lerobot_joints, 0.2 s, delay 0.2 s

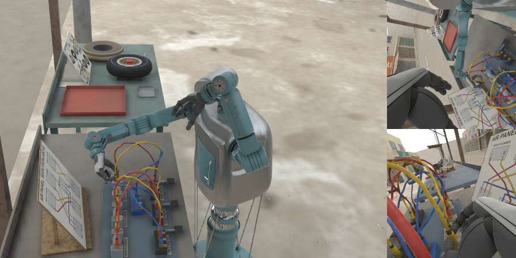R joints 76 16 -55 49 117 -77 -9, 558 -19 972, -64 55 -54, 66 75 -1, 2, tips 18 34 106, 19 58 108, 6 45 63. L joints 149 54 -70 83 125 -102 -49, 388 277 1392, 58 5 -81, 0 100 6, 96, tips 15 12 123, 21 -106 124, 4 -106 125. Torso joints 265. Base. Camera 944 1572 2153, -37 -79 -49, -92 39 7
{"right_j1.pos": 75.6, "right_j2.pos": 16.4, "right_j3.pos": -54.7, "right_j4.pos": 49.2, "right_j5.pos": 116.8, "right_j6.pos": -76.9, "right_j7.pos": -8.9, "right_grip.pos": 2, "right_thumb_x.pos": 17.8, "right_thumb_y.pos": 34.1, "right_thumb_z.pos": 106.0, "right_index_x.pos": 19.0, "right_index_y.pos": 58.0, "right_index_z.pos": 107.5, "right_middle_x.pos": 6.3, "right_middle_y.pos": 44.9, "right_middle_z.pos": 62.9, "left_j1.pos": 148.7, "left_j2.pos": 54.5, "left_j3.pos": -69.9, "left_j4.pos": 83.3, "left_j5.pos": 125.1, "left_j6.pos": -101.6, "left_j7.pos": -48.9, "left_grip.pos": 100, "left_thumb_x.pos": 15.2, "left_thumb_y.pos": 12.0, "left_thumb_z.pos": 123.1, "left_index_x.pos": 21.2, "left_index_y.pos": -105.7, "left_index_z.pos": 124.2, "left_middle_x.pos": 4.1, "left_middle_y.pos": -106.3, "left_middle_z.pos": 125.3, "t1.pos": 265.2, "forward.pos": 0.0, "left.pos": 0.0, "turn_left.pos": 0.0}

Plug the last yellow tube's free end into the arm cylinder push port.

{"right_j1.pos": 71.2, "right_j2.pos": 16.1, "right_j3.pos": -54.1, "right_j4.pos": 48.7, "right_j5.pos": 116.4, "right_j6.pos": -76.2, "right_j7.pos": -12.8, "right_grip.pos": 0, "right_thumb_x.pos": 18.8, "right_thumb_y.pos": 40.3, "right_thumb_z.pos": 103.8, "right_index_x.pos": 20.1, "right_index_y.pos": 51.0, "right_index_z.pos": 103.5, "right_middle_x.pos": 6.4, "right_middle_y.pos": 44.9, "right_middle_z.pos": 62.8, "left_j1.pos": 148.7, "left_j2.pos": 54.5, "left_j3.pos": -69.9, "left_j4.pos": 83.4, "left_j5.pos": 125.1, "left_j6.pos": -101.6, "left_j7.pos": -48.9, "left_grip.pos": 100, "left_thumb_x.pos": 15.2, "left_thumb_y.pos": 12.0, "left_thumb_z.pos": 123.1, "left_index_x.pos": 21.2, "left_index_y.pos": -105.7, "left_index_z.pos": 124.2, "left_middle_x.pos": 4.1, "left_middle_y.pos": -106.3, "left_middle_z.pos": 125.3, "t1.pos": 265.3, "forward.pos": -0.1, "left.pos": 0.2, "turn_left.pos": 0.0}
